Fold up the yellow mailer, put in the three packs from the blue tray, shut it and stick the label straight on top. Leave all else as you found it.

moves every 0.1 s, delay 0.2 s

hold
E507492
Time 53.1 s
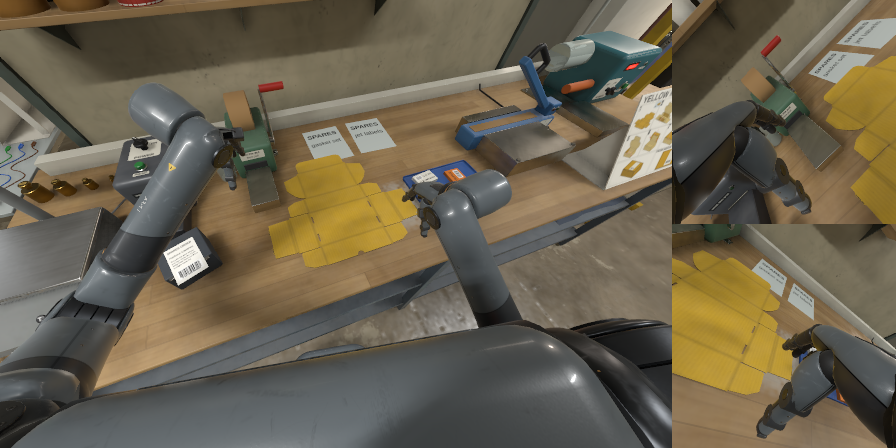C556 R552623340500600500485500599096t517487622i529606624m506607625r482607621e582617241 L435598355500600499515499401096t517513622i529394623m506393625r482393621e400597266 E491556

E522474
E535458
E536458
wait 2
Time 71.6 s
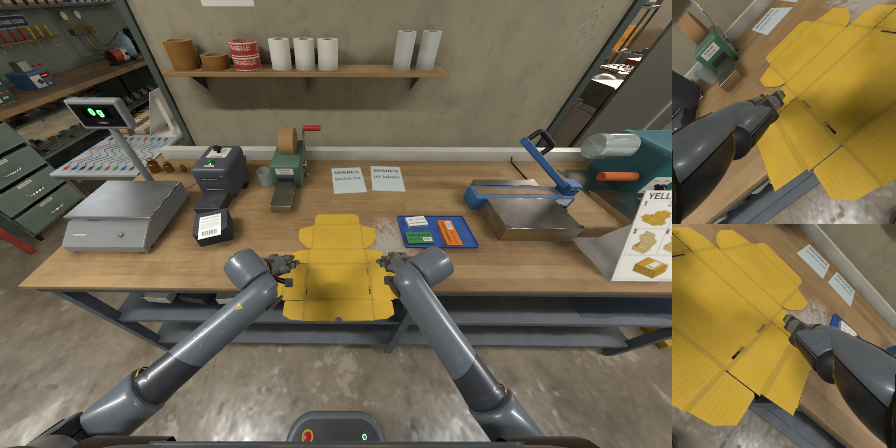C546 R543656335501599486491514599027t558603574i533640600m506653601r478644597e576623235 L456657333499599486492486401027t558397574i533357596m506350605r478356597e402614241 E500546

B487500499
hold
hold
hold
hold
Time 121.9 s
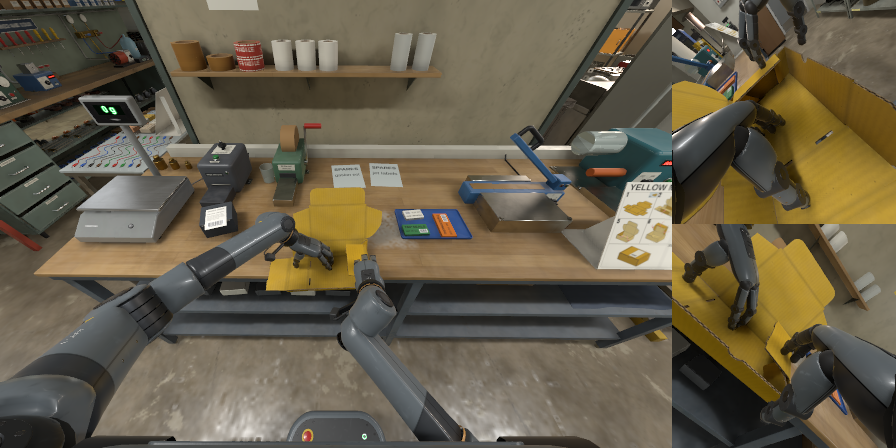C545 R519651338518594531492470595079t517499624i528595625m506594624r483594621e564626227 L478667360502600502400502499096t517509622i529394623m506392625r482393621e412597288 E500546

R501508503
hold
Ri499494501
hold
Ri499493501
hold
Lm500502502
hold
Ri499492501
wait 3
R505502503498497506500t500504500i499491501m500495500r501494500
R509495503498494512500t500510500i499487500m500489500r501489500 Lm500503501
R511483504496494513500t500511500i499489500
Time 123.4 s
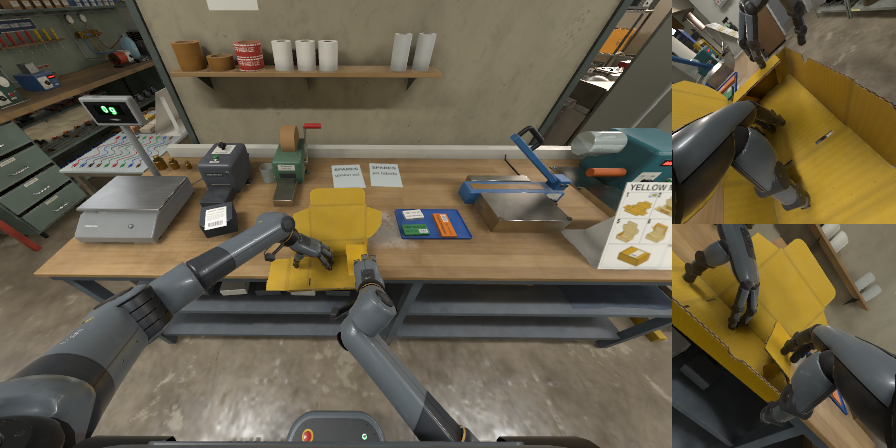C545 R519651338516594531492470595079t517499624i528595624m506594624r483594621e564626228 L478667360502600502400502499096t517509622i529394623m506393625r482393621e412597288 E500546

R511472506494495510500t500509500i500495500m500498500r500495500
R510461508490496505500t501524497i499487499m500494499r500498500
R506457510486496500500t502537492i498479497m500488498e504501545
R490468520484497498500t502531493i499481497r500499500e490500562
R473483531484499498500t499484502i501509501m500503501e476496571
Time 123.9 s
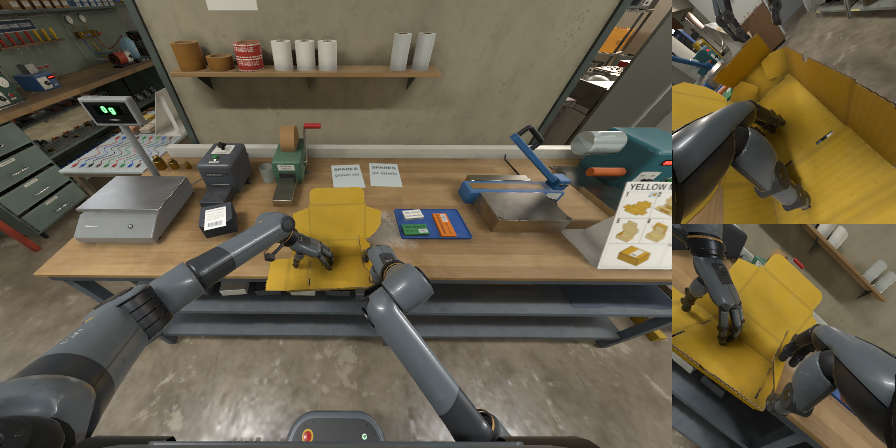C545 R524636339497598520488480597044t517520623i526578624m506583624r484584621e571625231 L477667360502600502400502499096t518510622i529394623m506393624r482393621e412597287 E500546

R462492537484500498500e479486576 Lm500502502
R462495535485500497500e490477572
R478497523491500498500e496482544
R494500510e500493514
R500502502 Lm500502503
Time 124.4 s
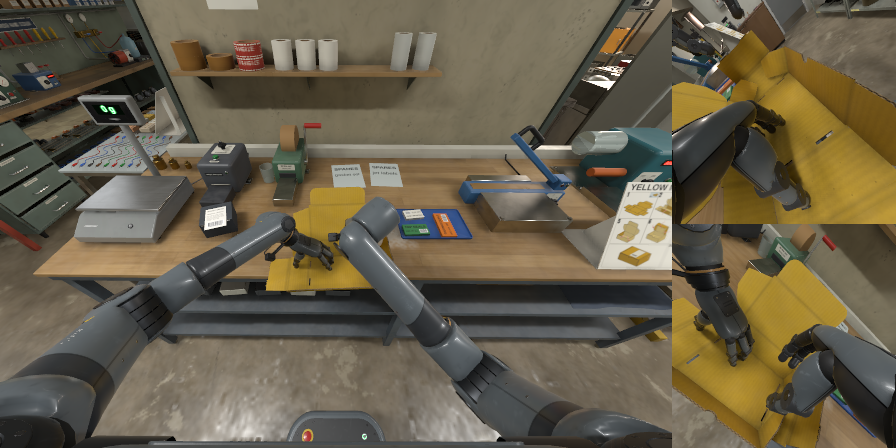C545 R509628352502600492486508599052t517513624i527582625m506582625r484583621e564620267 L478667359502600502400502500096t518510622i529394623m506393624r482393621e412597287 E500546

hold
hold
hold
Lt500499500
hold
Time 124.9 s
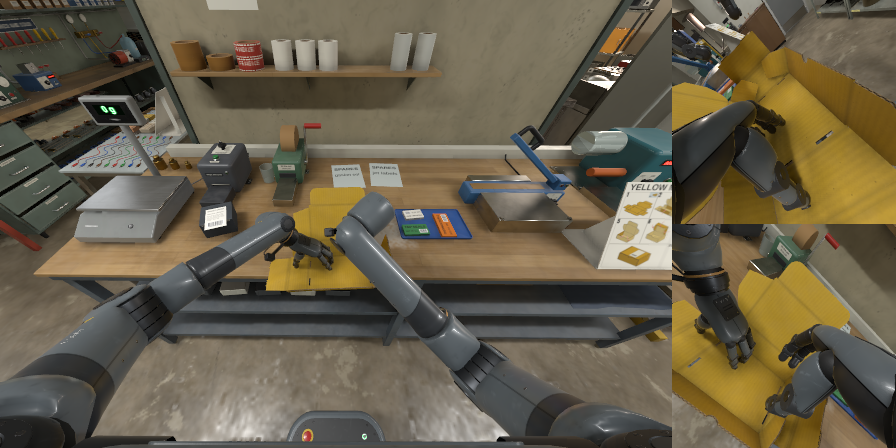C545 R509628353501600492486509599054t517512624i527582625m506583625r484583621e564618271 L478667360503600502400503499096t518509622i529394623m506393625r482393621e412597287 E500546

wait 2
Lm500502501
hold
R501505503 Lt499489504i500502501m500504501r500503500
R500523503 Lt499484502i499508501m500509500r501508500
R499542503 Lt499482502i499511501m500512500r501511500
R499551503 Lt499486501i499511501m500514501r501511500
R499552503 Lt500484501i499513500m500515501r501511500
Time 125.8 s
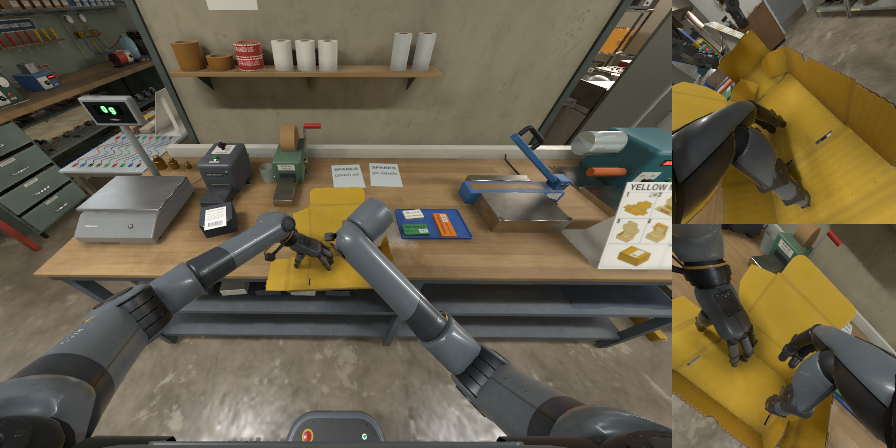C545 R509634353501600492486508599054t517512624i527582625m506583625r484583621e564619270 L477667360501600502400501499096t517508623i529399625m506393623r483399621e412597287 E500546

R499549503 Lt501485501i499514501m500516502r501511500
R499544502 Lt501485501i499514501r501511500
R499535502 Lt501486500i499515500m500514501r501511500
R499527502 L494512498t501485500i499514500m500514501r501510500
R499522503 L494493497i499514501r500505500
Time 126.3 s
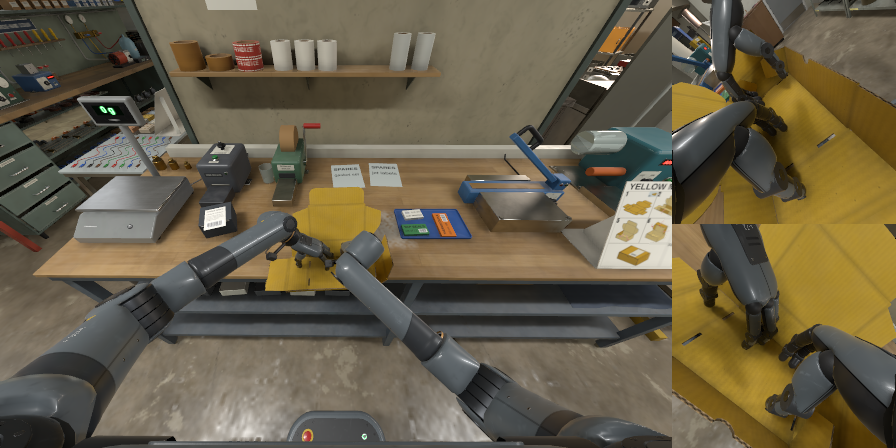C545 R508659353501600491486509599054t517512624i527582625m506583625r484583621e564622262 L478666359501600501400501499080t516500623i528407624m506400624r484416621e412597288 E500546

R499520502 L495470496499499502500t501485501i499513501m500513501r500504500
R500517499 L499450497500497501500t501496500i500505500m500512500
R501516496i501506501 L501447496499494500500t500498500i500504500m500511500
R501516497i501507501m500503501 L503453500497489499500t500498500m500505500
Ri501507501m500503501 L504461506496484498500t500495500i500504500
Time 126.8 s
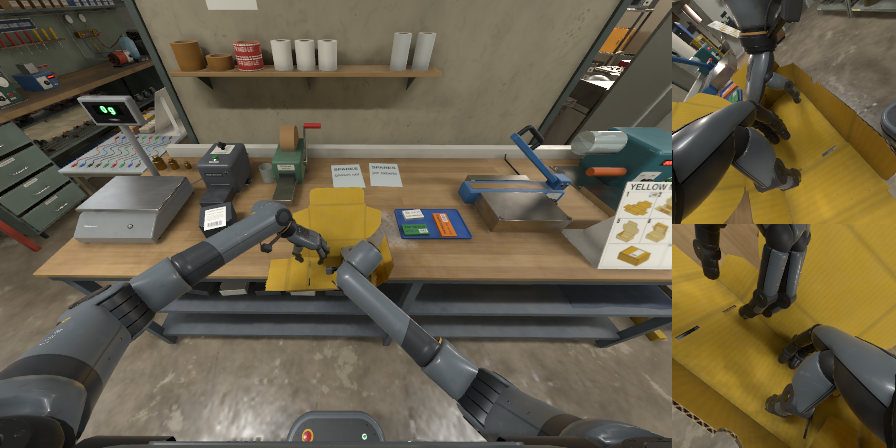C545 R508665355500600495486505599051t517512624i526578624m506581624r484583621e564622261 L477651357499600501400499496046t517484624i526423625m506420625r485424621e406594287 E500546

Ri501508501 L505468510496482497500t501479496i499513498m500505499
Ri501509501m500504502 L505473511496482497500t500498500i500502500m500501500
Ri501510501 L505475511496482497500t500504500i500497500m500501500e496493502
Ri501511501m500504502 L505476511496481497500e496493502
Rm500505502 L504476510496481497500
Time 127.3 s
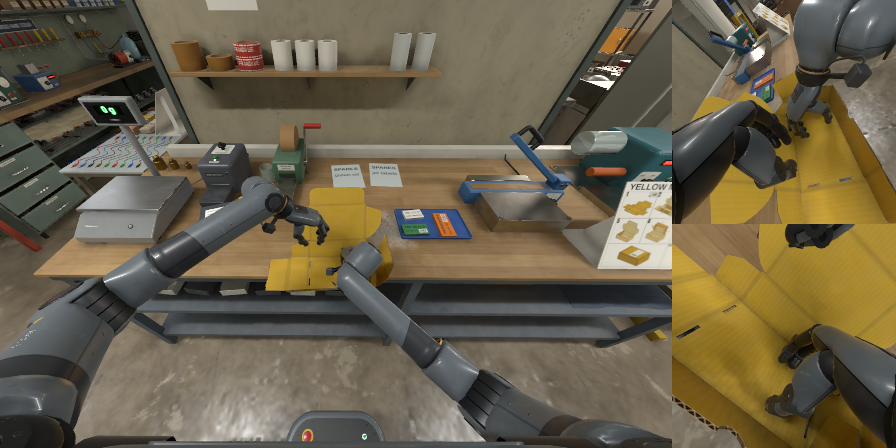C545 R508665355500600496486504599052t517511624i526578624m506581624r484583621e564622260 L480631359503600495406501466029t517473622i526431624m506426624r485425621e401589286 E500546

Ri501512501 L504476511496482497500
Ri501513501 L504476511496482497500
Ri501513501m500505502 L505477511496482497500
Ri501514501 L504477511496481497500
Ri501514500 L505477512496481496500
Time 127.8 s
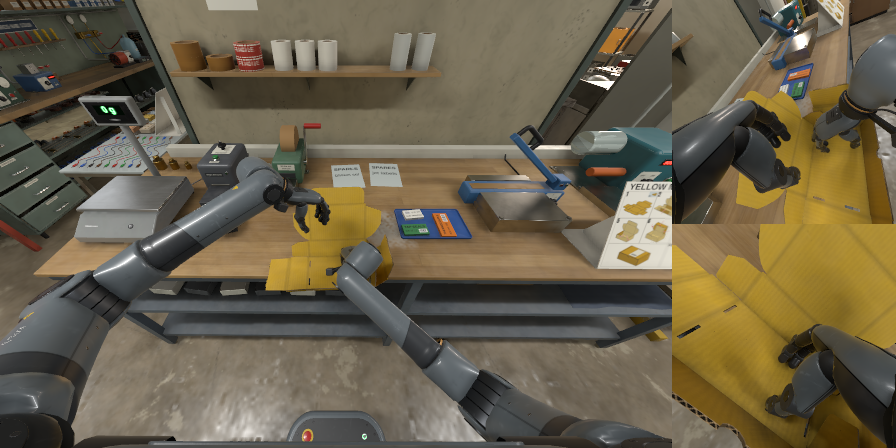C545 R508664355500600496486504599053t517511624i526579625m506582624r484583621e564622260 L482617363511599491424503436040t517481623i526425625m506425624r485425621e400586288 E500546

Ri501515500 L506479515496482496500
L507481519497482497500
Ri501516499 L510485525498481497500
L514490531500481497500
Ri502517499 L517497539502482496500
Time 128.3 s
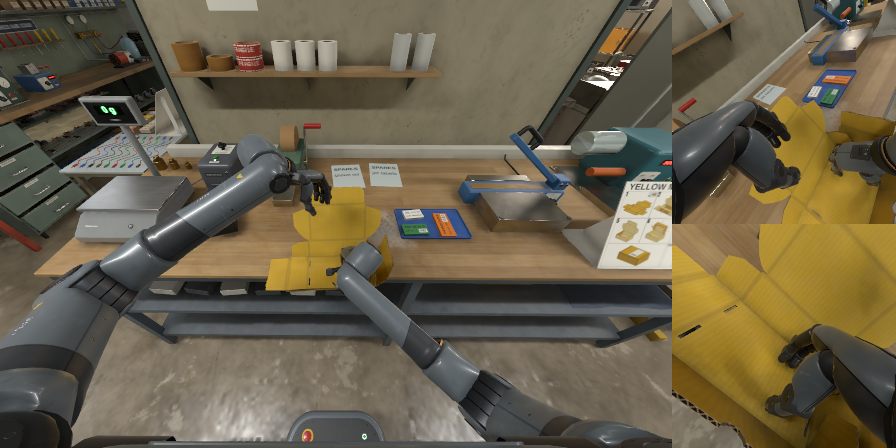C545 R508664355500600496486504599054t517511624i527580625m506583625r484583621e565622260 L486604370521597491451502413040t517481623i526425625m506425624r485425621e403584291 E500546

L520502546504482496500
L522504549504482496500
L522504550504482497500
Ri501513499 L522505550505481497500
L521505547505483497500
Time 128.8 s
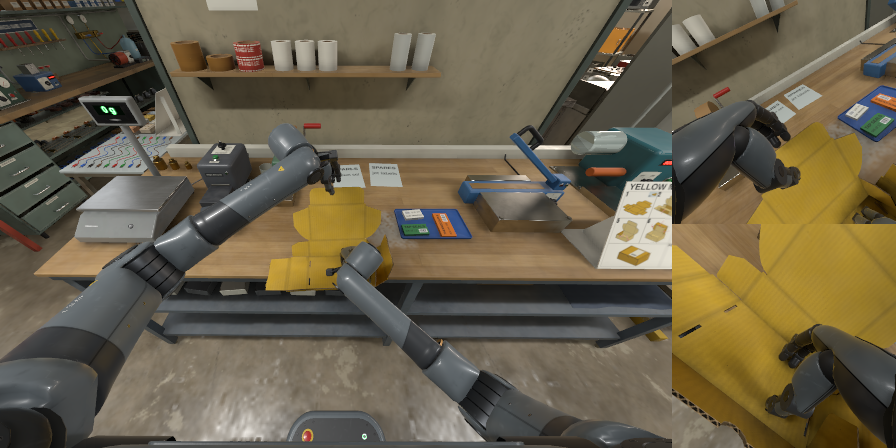C545 R508664354500600496486504599055t517511624i527583625m506583625r484583621e565622260 L496601388528596502480508402040t517482623i526425625m506425625r485425621e418583301 E500546

L513505530503490498500
Ri501511499 L504504513502496499500
Rm500505502
Ri501510500
Ri501507500
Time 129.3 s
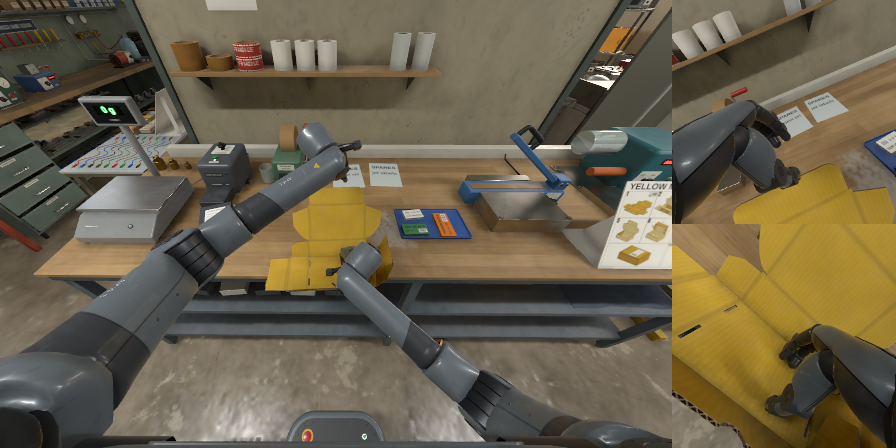C545 R508664354500600496486504599056t517511624i527586624m506582624r484583621e564622260 L504602405530594515504514401040t517482623i526425625m506425625r485425621e434581306 E500546

Ri500505500
Rm500506502 L500504505
Ri500504500 L499505507
Ri500503500 L499505508
Ri500502501
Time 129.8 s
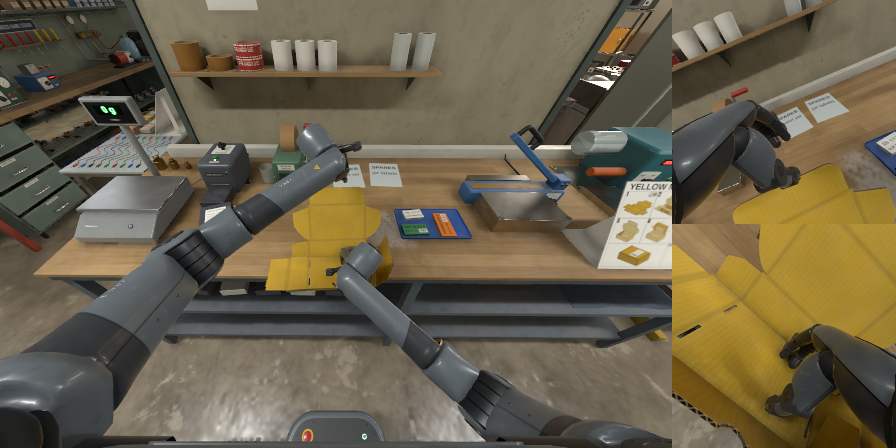C545 R508664355500600496486504599057t517511624i527587624m506582624r484583621e564622260 L504602405530594515504515401040t517482623i526425625m506425625r485425621e434581306 E500546

Ri500501501m500507502 L499504505
Ri500500501
hold
Ri500499500m500508502
Ri500498500 L501511499
L504522490e493511494
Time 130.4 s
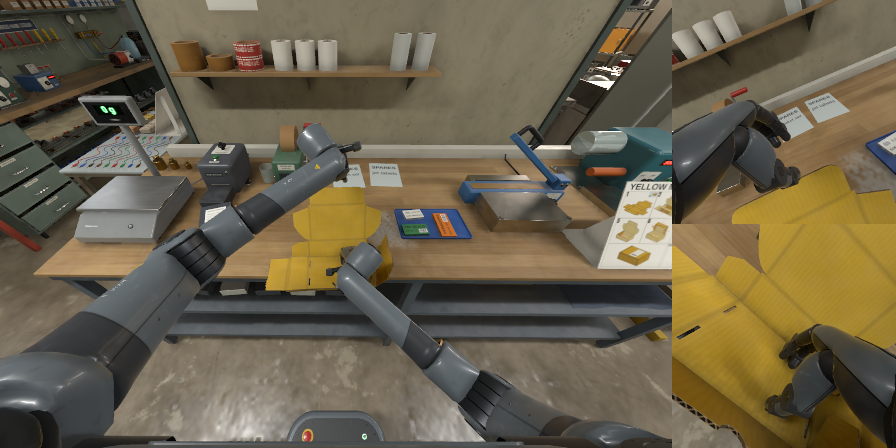C545 R508664355500600497486503599056t517511624i527586625m506581625r484583621e565622260 L504603406530594515504515401040t517482623i526425625m506425625r485425621e435581306 E500546

Ri500497500m500509502 L504528487
Ri500496500 L502526490
L501524492
Ri499495500m500510502 L501523493
Rm500511501 L500518496
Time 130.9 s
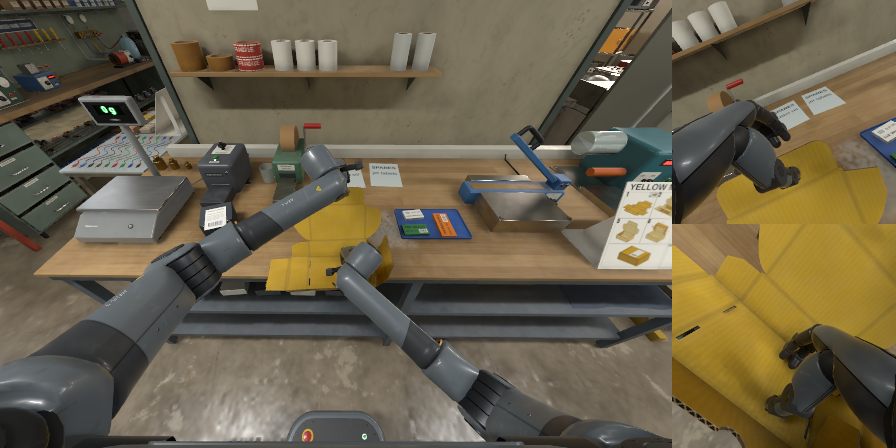C545 R508665355500600496486504599056t517511624i527586625m506581624r484583621e565622260 L506613400530594515504515401040t517482623i526425625m506425625r485425621e432587303 E500546

Ri499494500
Rm500512502 L500503502
Ri499493501m500511502
Ri499492501
hold
Ri499491500 L499502503
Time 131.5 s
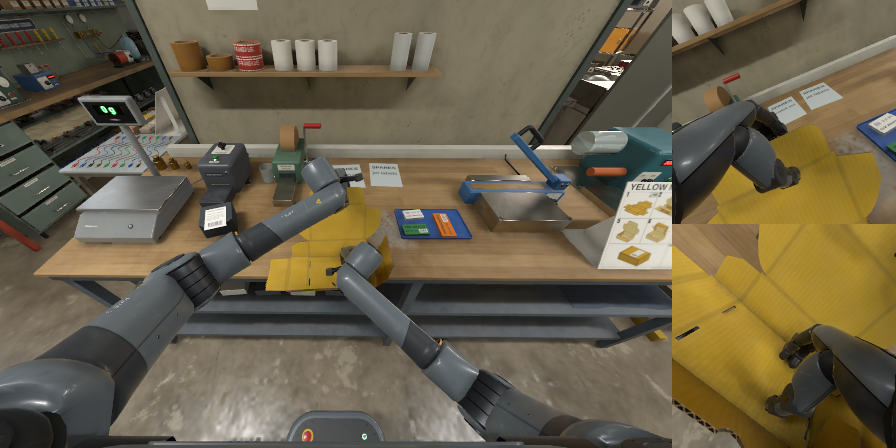C545 R508665355500600497486503599056t517511624i527585625m506583624r484583621e564622260 L506618397530594515504515401040t517482623i526425625m506425625r485425621e431590300 E500546

L499501502
hold
Ri499491500
L499502503
Ri499490500
Lt500498500i500502500m500503500r500504499
Ri499489499m500509502 Lt500495500i500505500m500505500r501506499
Lm500505500
Li500505500m500505500r500505500
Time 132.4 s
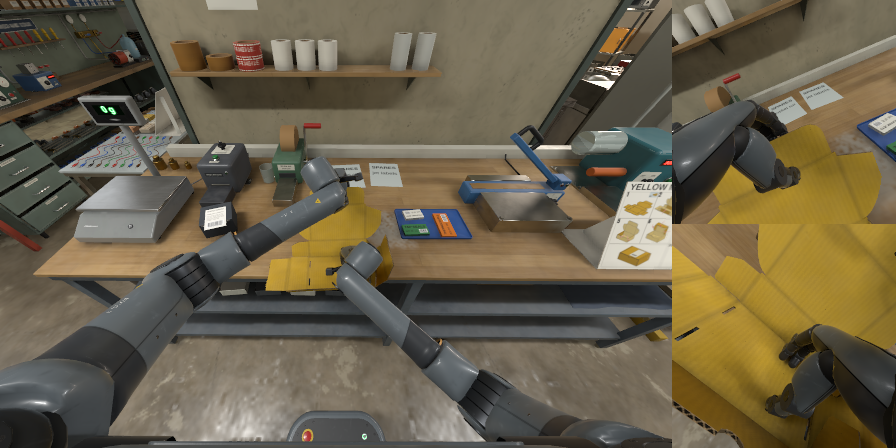C545 R508664355500600497486503599056t517511624i527584625m506583624r484583621e564622260 L505618397530594515504514401039t517481623i526426625m506425625r485425621e431590300 E500546

Lt500497500i500505500m500505500r500504500
Lt500497500i500505500m500505500r500504500
Ri500498500 Li500505500m500505500r500504500
Ri500500501m500507503 Lt500497500i500505500m500505500r500504500
Ri500501501 Lt500497500i500505500m500505500r500504500
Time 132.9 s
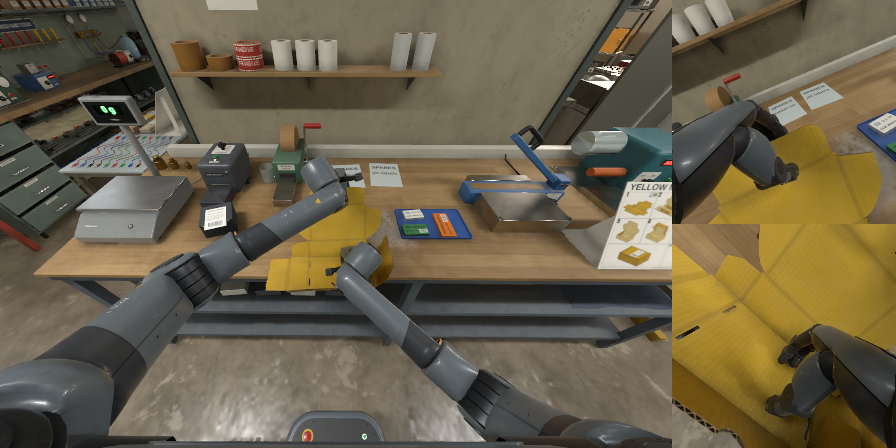C545 R508665355501600496486504599053t517511624i526576624m506584624r484583621e564622260 L505618397530594515504514401026t517476623i525433625m506433625r486433621e431590300 E500546

Ri500502501 Lt500496500i500505500m500505500r500504500
Ri500503501 Lt500496500i500505500m500505500r500504500
Ri500504500 Lt500496500i500505500m500505500r500504500
Ri500505500m500506503 Lt500496500i499505500m500505500r500504500
Ri501507500 Lt500496500i499506500m500505500r500504500
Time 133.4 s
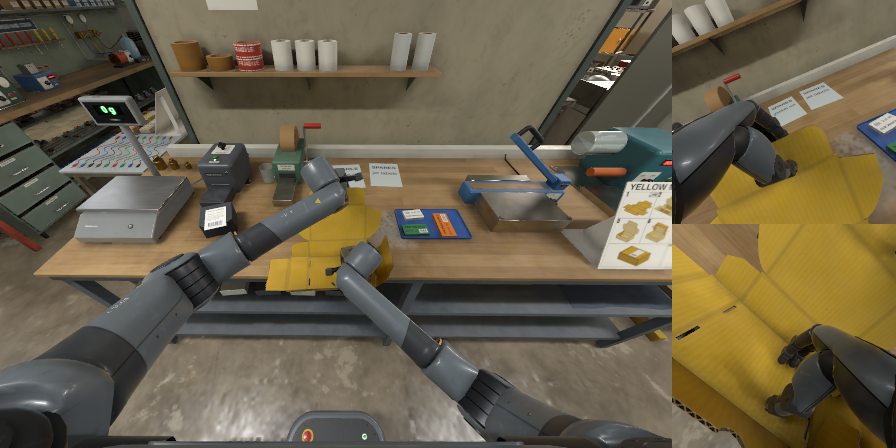C545 R508664355501600496486504599053t517511624i526576625m506584624r484583621e564622260 L505618397530594515504514401014t517471623i525440625m506441625r486439621e431590300 E500546

Ri501507500m500505503 Lt500496500m500505500r500504500
Ri501507500 Lt500494498i500504498m500501499r501507500
Rm500504503 Lt502482494i499510495m500503497
Ri500505500 Lt503472488i499515492m500505496
Lt504471487i499515493m500506497
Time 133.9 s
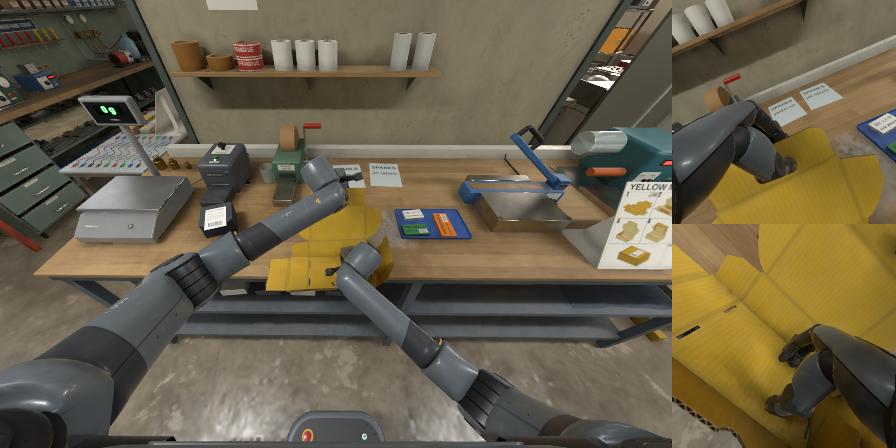C545 R508664355501600496486504599055t517511624i527581625m506584624r484583621e564622260 L506618397530594515504514401005t517468624i524445625m506448625r487446621e431590300 E500546

Rm500504503 Li499516493m500506497r500502500
hold
Rm500503503 Lt504473488i499517493m500507497r500502500
Ri500501501 Lr500502500
L500500502r500505498
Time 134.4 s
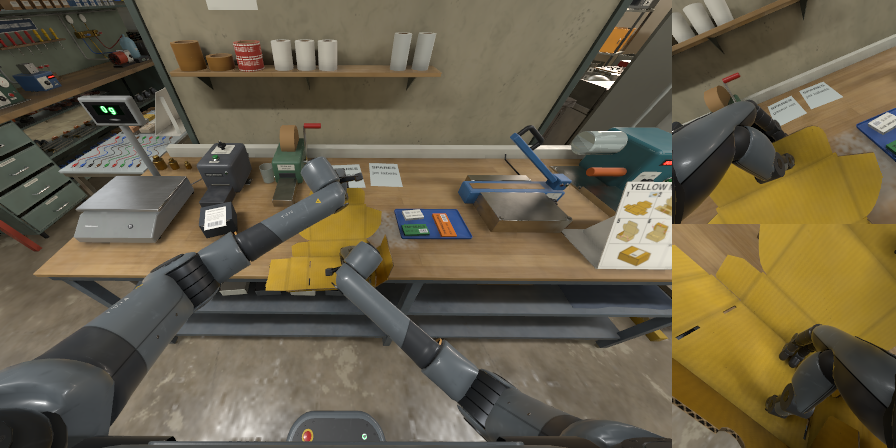C545 R508664355501600497486504599056t517511624i527584624m506584625r484583621e564622260 L506618397530594514504514401000t517463622i524447624m506449623r487450621e431590300 E500546

L500497494502499500500
Ri500501500m500503502 L500493486504499500500
Ri500501500 L500491482505500500500
L500491482505500500500
L500492482504500500500e487506492
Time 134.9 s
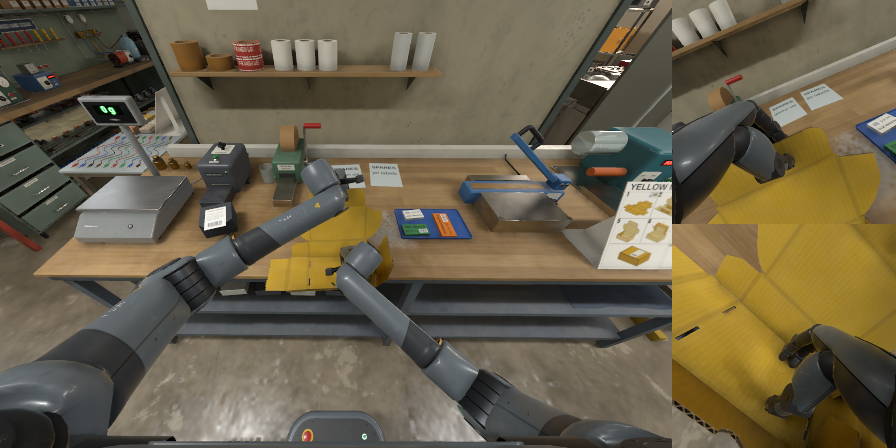C545 R508664355501600497486503599056t517511624i527583625m506583625r484583621e564622260 L506616393530594517505517401000t517464622i524449624m506450623r487452621e428592298 E500546

Ri500500499m500503502 L500493481504500500500e487505492
L500491481504500500500
Rm500503502 L500492482504500500500
L500493483505500500500t504470486i499515493m500507496r500504498
Ri500500501 L500493484505500500500
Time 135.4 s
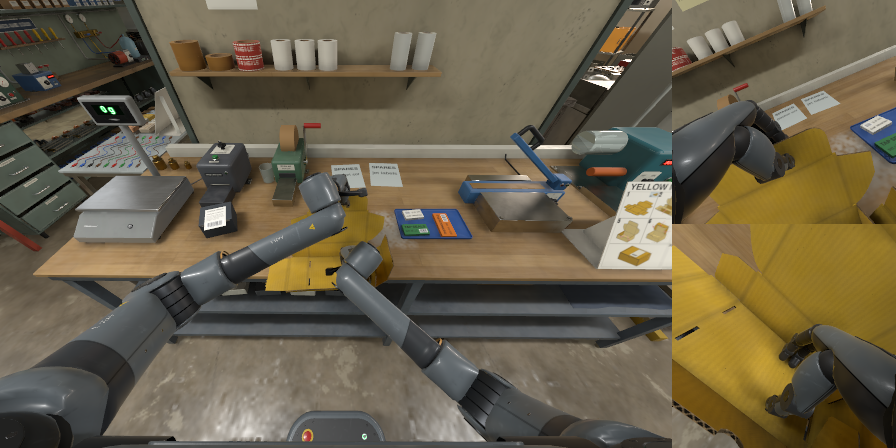C545 R508664355501600497486504599055t517511624i527583624m506583624r484583621e564622260 L506613381530592524504524403000t517464623i524449624m506450623r487452621e422597293 E500546

L500493485504500500500
Ri500499501 L500493486504500500500
L500494491
L499496497
L499500501
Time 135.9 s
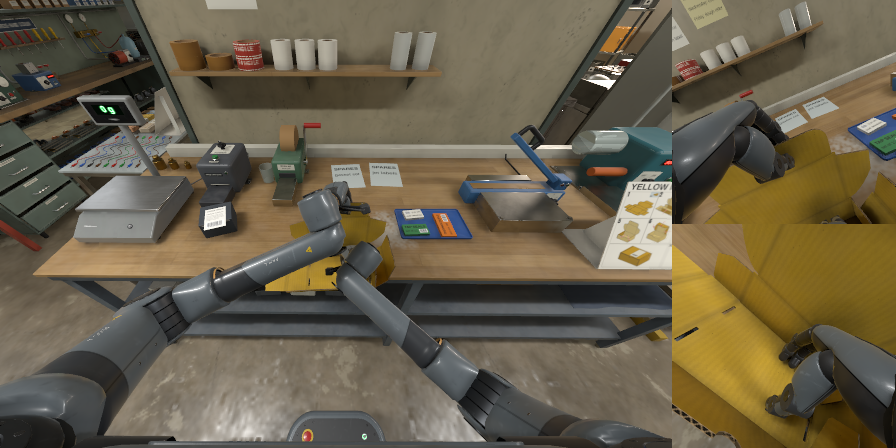C545 R507664355500600497486503599055t517511624i527582624m506582624r484583621e564622260 L506612372530590532504532405000t516464623i524450624m506450623r487452621e419601288 E500546

L499502503499500500500
L499501502
Rm500505503 Lt506470486m500508496r500505497
hold
hold
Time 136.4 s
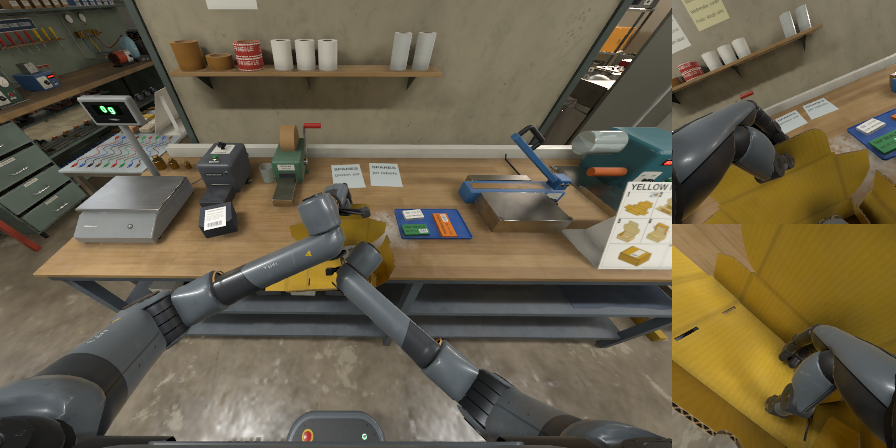C545 R508664355500600497486503599055t517511624i527583625m506582624r484583621e564622260 L507612372530590532504533406000t516464622i524450624m506450623r487452621e419601287 E500546

R503497495495500501500t500495500i500505501m500510502r500505500 L499505502
R505479493496500503500m500511502 L499509502
R509467493500500509500i500504500m500507500e515500490
R512465490503500514500i500501499m500498498 L499509499
R515463490501500516500m500495498
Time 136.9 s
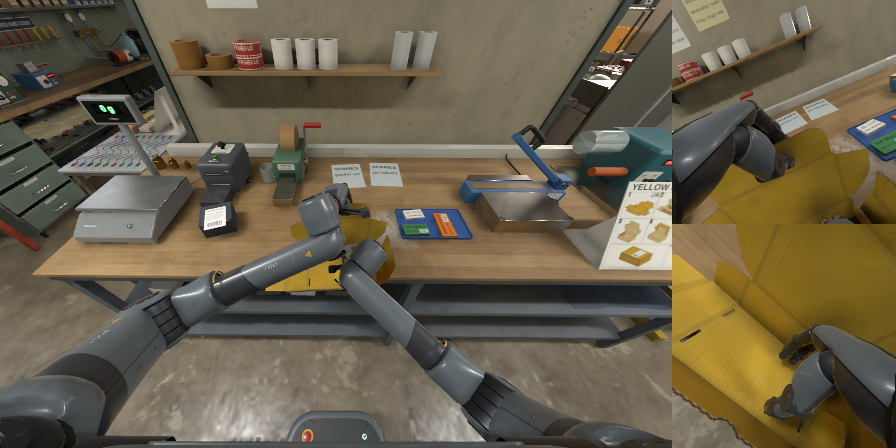C545 R509658352497600495485505599066t517507624i527587626m506592627r484587621e566622258 L507612372530589533504533406000t517464622i524449624m506450623r487451621e419601286 E500546

R516458493499500515500
R521459494498499512500
R529464492498498509500
R536470488498498507500
R537476487499498504500
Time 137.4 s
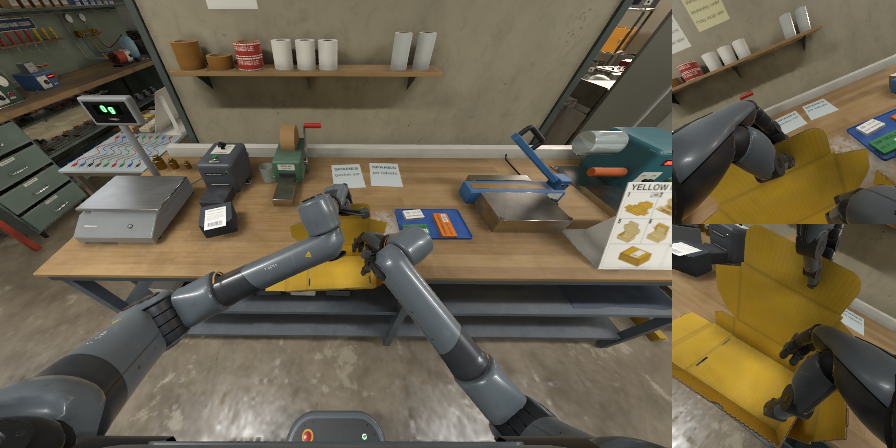C545 R518637347471596496484499599065t516506624i527587625m506588625r484588621e575622250 L507612372530589533504533406000t517463622i524449624m506450623r487451621e419602286 E500546

R523487492
R508497498499499500500
hold
hold
Rt509505500i501507500m500509500r501493500
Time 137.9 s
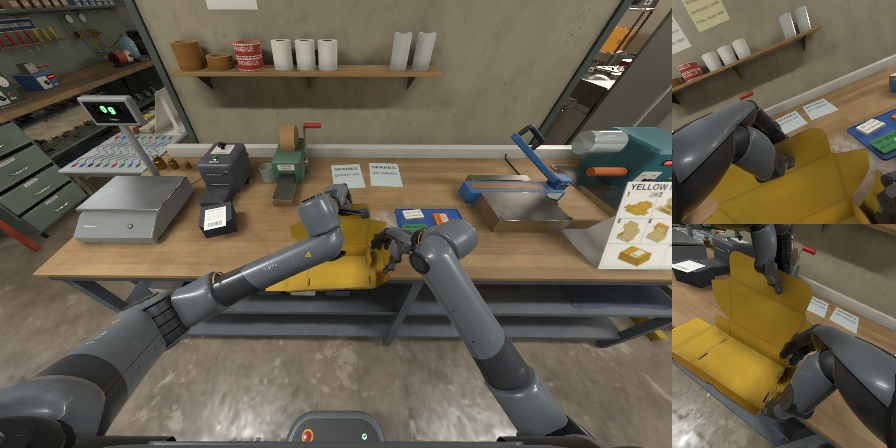C545 R530629343466594494482499598065t516506624i527588625m506588625r484588621e582621245 L506612372530589533504533406000t517464622i524449624m506450623r487451621e419602287 E500546

Rt519520500m500518499r501487501
Rt519519499i501507500m500518499
Rt518514498i501506500m500518497r501489501 Lt505471487i499514494m500509495
Rt516506497i501505500m500514497r501488500
Rt516502497i501505500m500511498r501488499
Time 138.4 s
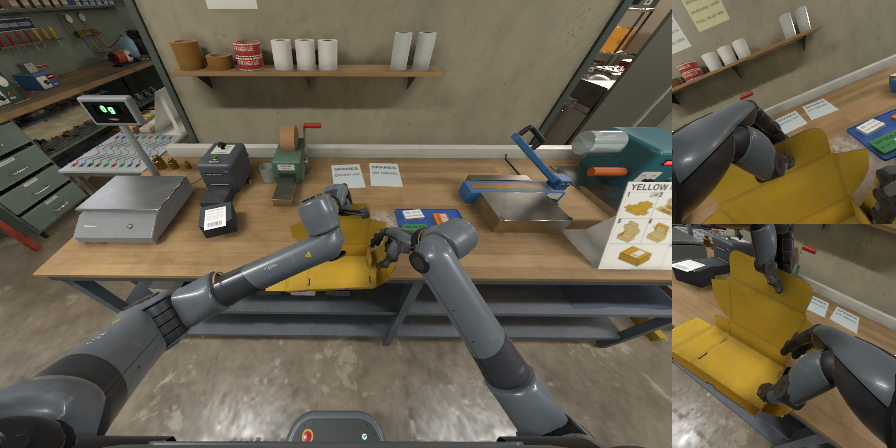C545 R530629343466594494482500598061t535523624i528595625m506605624r485576622e583620245 L507612372530589533504533406000t517463622i524449624m506450623r487451621e419602287 E500546

Rt516501496i501506499m500508499
Rt515501495i501506499m500506500
Rt515502494i501507498m500505499r500499500
Rt511501495i501506498
hold
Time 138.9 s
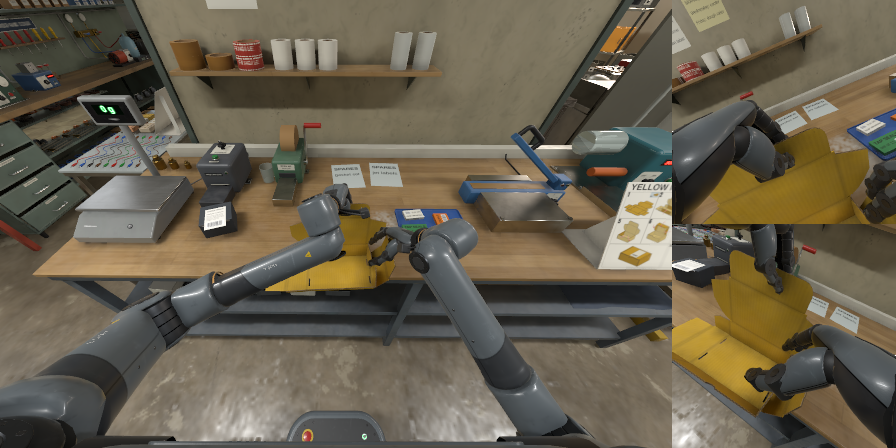C545 R530629343466594494482500598070t557526619i529604624m506620622r486563621e583620245 L507612372530589533504533406000t517463622i524449624m506450623r487451621e419602286 E500546

Rm500501500
hold
hold
R500500500
R500499500
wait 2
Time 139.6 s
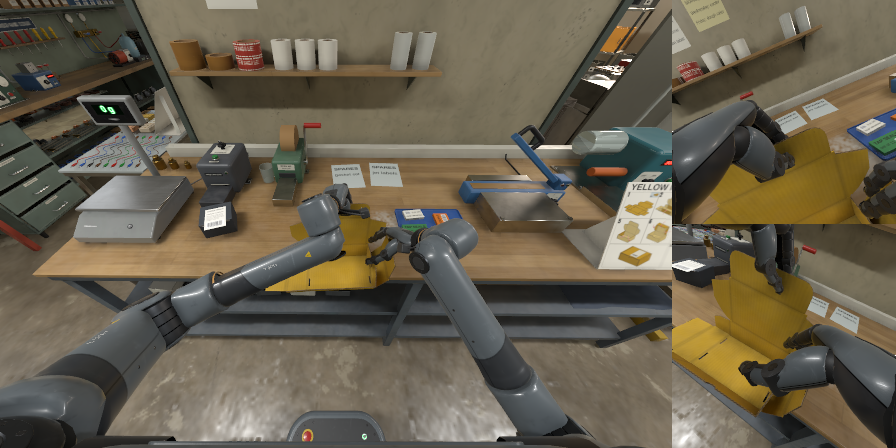C545 R530629342466594494482500598073t568527614i529610622m506624621r486563621e583621245 L507612372530589533504533406000t517463622i524449624m506450623r487451621e419602286 E500546

hold
R517501498506498496500
R534502495511497491500 Lt505472488i499515493m500510494
R542502493513496489500
R540504493513496490500
R532516492513498494500
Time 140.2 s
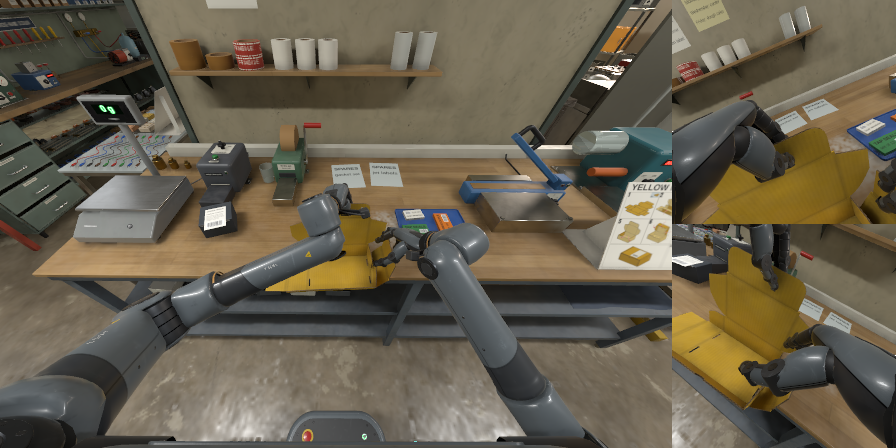C545 R537629341473596501479493598073t568527614i529610622m506624621r486563621e587619240 L507612372530589533504533406000t517463623i524449624m506450623r487451621e419602286 E500546

R522528491513500499500
R511540489512502504500
R502544489511503507500
R499530493506503505500
R500511498
